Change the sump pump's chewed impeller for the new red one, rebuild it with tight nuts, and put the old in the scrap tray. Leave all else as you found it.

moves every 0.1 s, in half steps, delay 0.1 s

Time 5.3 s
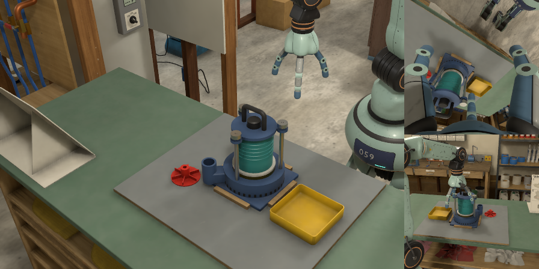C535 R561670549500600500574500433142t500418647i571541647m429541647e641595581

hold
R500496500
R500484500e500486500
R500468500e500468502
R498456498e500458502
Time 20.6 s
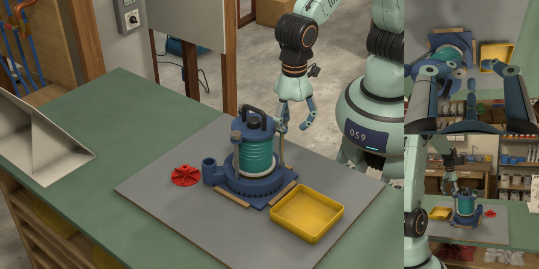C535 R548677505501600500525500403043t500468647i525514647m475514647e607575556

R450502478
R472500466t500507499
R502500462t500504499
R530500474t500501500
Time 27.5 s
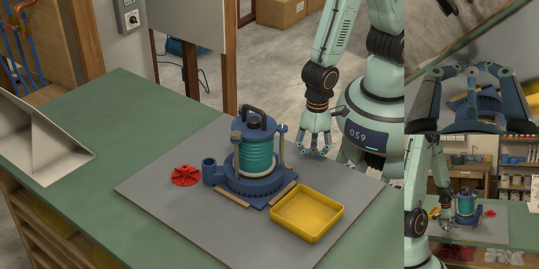C535 R571721532500600500474500404022t500481646i517510646m484509646e600579553

R500526500
R500526500
R500520498t500504499i495497498m504498498
R500512500t500501499i498499499m501499499
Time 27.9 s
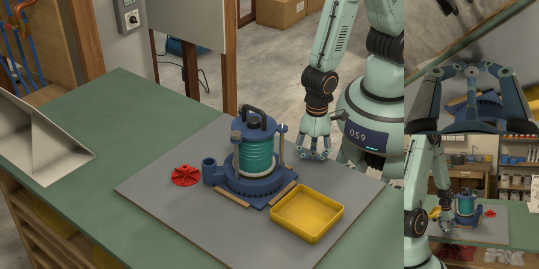C535 R571725532500600500474500403022t500480646i517510646m484509646e596582550

Rt500499500i501501500m499501500
Rt500497500i503502500m497502500
Rt500495500i505502500m496503500
Rt500493500i506503500m494504500
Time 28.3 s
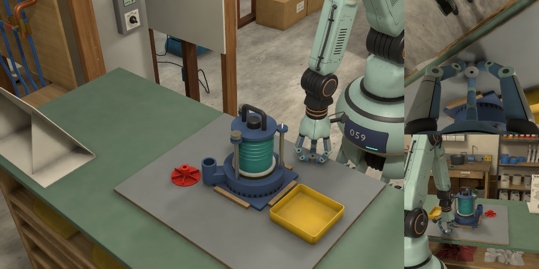C535 R571726532500600500474500403026t500479646i518511647m482510647e596582550

Rt500495500m495503500
hold
Ri501501500
hold
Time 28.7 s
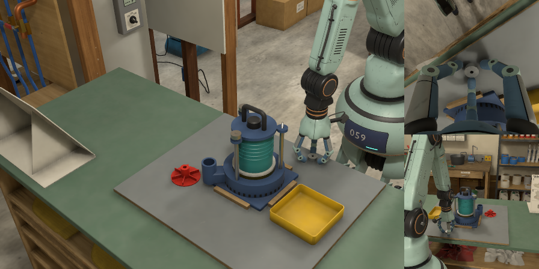C535 R571726532500600500474500403039t500473647i524513647m476514646e596582550

hold
R500478500t500498500i501501500m499501500
R500454500500504500500
R500430500500518500500t500499500
R496416500500530500500m499500500
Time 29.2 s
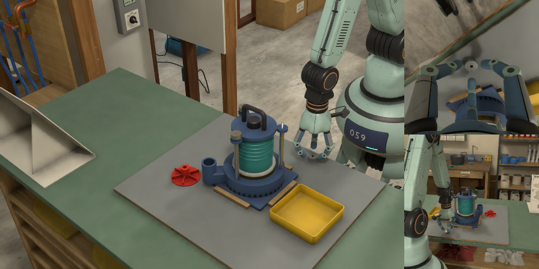C535 R571720532500600500471500404041t500471647i525514647m476515647e599579553

R490406502500536500500
R486406502500538500500
R480406502500540500500
R474408502500540500500
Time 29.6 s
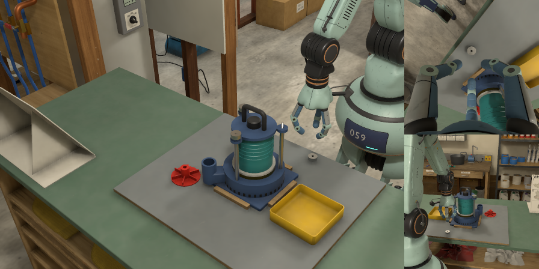C535 R568697532500600500443499418042t500471647i525514647m475514647e616570567

R468410504500538498500
R460412504500538498500
R452418504502538500500
R444422506502540500500
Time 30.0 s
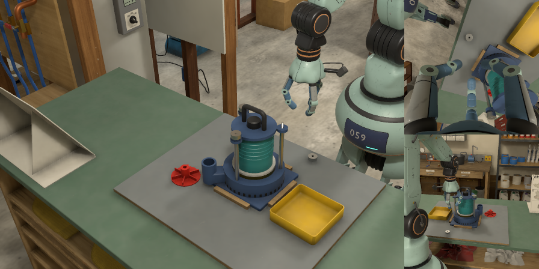C535 R560678533500600500422500438042t500471647i525514647m475514647e622568572

R438428505500540500500
R430436505500538500500
R422444507500538500500
R416454507500538500500
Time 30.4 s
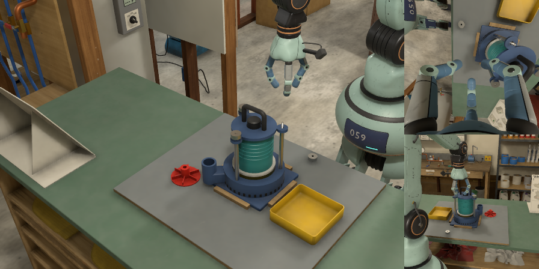C535 R547664534500600500408500460042t500471647i525514647m475514647e620569571

R412466507500538500500
R408476509500540500500
R406490509500538502500
R406506509502538502500
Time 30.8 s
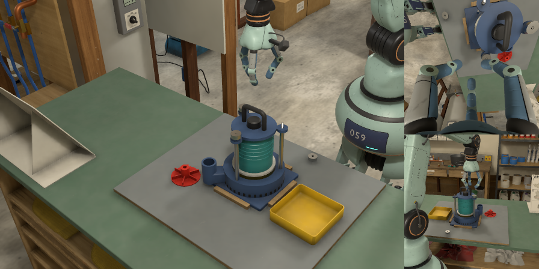C535 R525657536501600500400501492042t500471647i525514647m475514647e604574566

R420528507502536500500
R438546505500532502500
R466544504500520502500
R490534502500510502500
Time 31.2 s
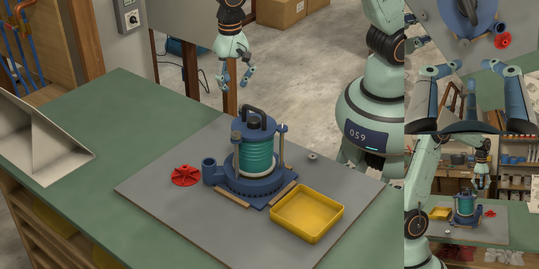C535 R512664537501600500401501514042t500471647i525514647m475514647e593579564

R500518500
hold
hold
hold
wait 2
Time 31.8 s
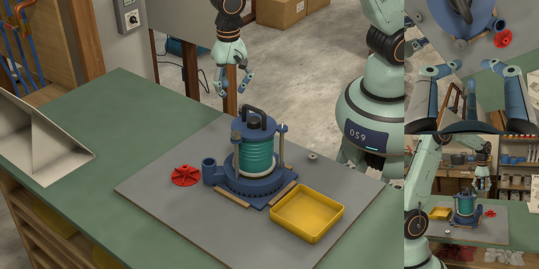C535 R512667537500600500401500516042t500471647i525514647m475514647e591580563

hold
R500512500
R502524500
R500534500
R500538500
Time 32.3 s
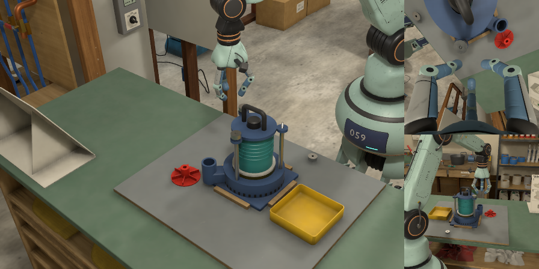C535 R512671537500600500401500516042t500471647i525514647m475514647e590580563

R500532500
R500520500
R500512500
R498510498
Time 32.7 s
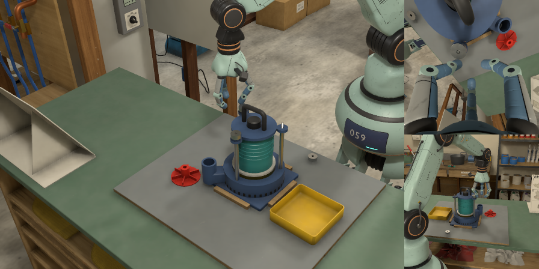C535 R512677537500600500401500516042t500471647i525514647m475514647e588582562

R490506480
R484502460
R490500446
R505502442t500495502
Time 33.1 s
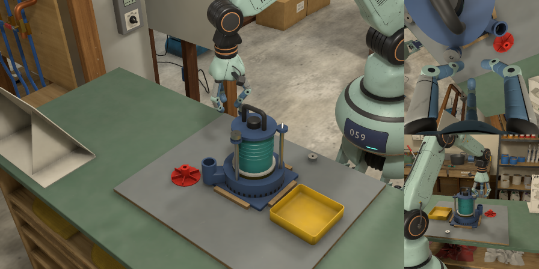C535 R509677532500600500401500515038t500476645i525514647m475514647e586584561

R524502460t500492502
R536500486t500492502
R532498516t500499500
R520498538
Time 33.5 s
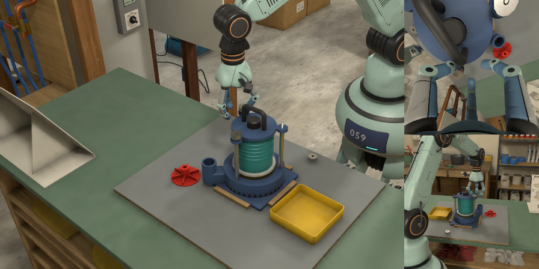C535 R515678527500600500401500516043t500469647i525514647m475514647e589582559

R510498550
R500500554t500505499
R480500538500500500500t500507499
R464500514t500504499
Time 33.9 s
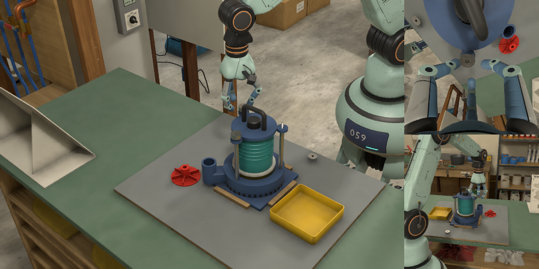C535 R516678536500600500401500516042t500470647i525514647m475514647e591580562

R466500484t500501500
R476500462t500499500
R488500448
R504500444t500495501
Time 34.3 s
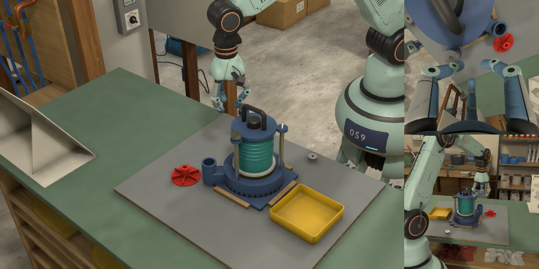C535 R509677531500600500401500516038t500477645i525514647m475514647e586584560

R524502460t500492502
R536502484t500492502
R532498516t500499501
R522500538t500501500
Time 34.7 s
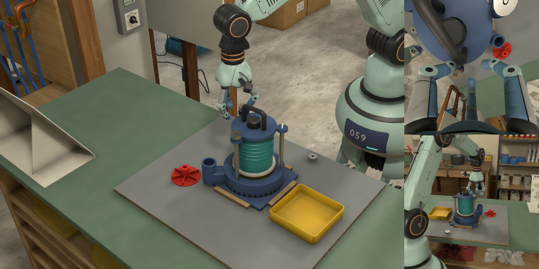C535 R514678526500600500401500516043t500469647i525514647m475514647e588583558

R510500550
R500500552t500505499
R480500538t500506498
R464500516t500505499
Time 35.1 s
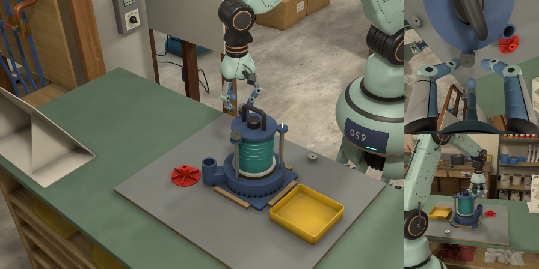C535 R516677536500600500401500516042t500470647i525514647m475514647e591580562

R464500484t500501500
R474500462t500499500
R490500448
R504500444t500495501
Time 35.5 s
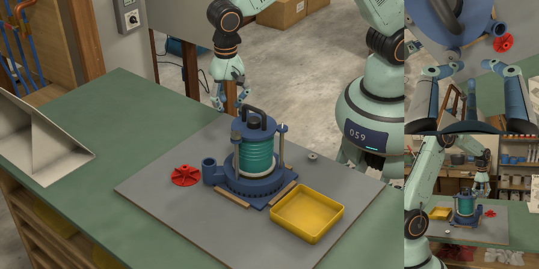C535 R509677532500600500401500516038t500476645i525514647m475514647e586584561

R524502460t500493502
R536502484t500494502
R532498516t500499501
R522500540t500501500
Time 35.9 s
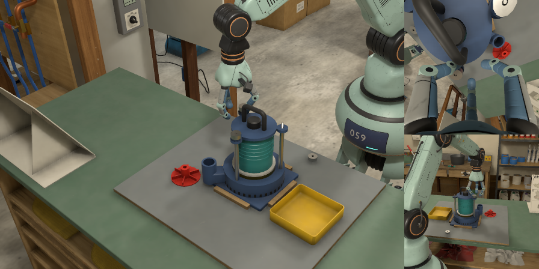C535 R514678526500600500401500516043t500470647i525514647m475514647e588583558

R510500550
R500500554
R480500540t500506498
R464500516t500505499
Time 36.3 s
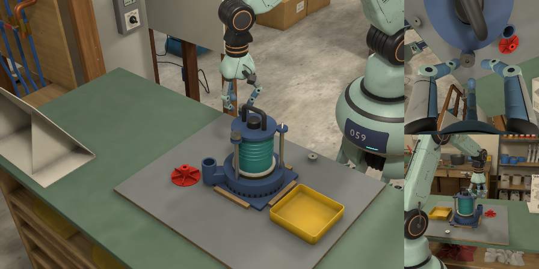C535 R515677536500600500401500516042t500470647i525514647m475514647e591580563

R464500484t500501500
R474500460
R490500448
R504500444t500495501
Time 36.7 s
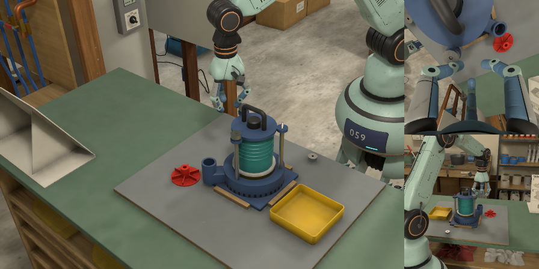C535 R509677531500600500401500516038t500477645i525514647m475514647e586584560

R524502460t500493502
R536502484t500493502
R532500516t500499500
R522500540
